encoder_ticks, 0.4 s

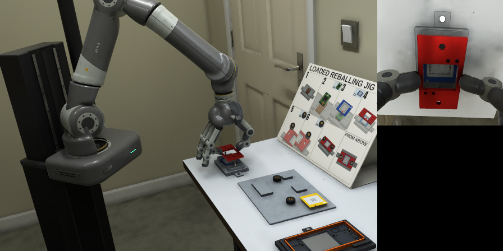R joints -59 21 -36 117 2 55 132, 468 214 60, 0 0 -100, -69 -72 0, 46, tips 0 -36 159, 30 95 176, 0 34 161, -30 95 176. Torso joints 660. Base. Camera 1037 -916 644, -50 79 -35, 86 49 -13
1374,2286,1633,3380,2073,2675,3555,46,0,-36,159,30,95,176,0,34,161,-30,95,176,660,0,0,2048

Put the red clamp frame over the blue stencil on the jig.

1393,2317,1650,3385,2109,2646,3537,31,0,-29,156,30,95,176,0,24,157,-30,95,176,660,0,0,2048
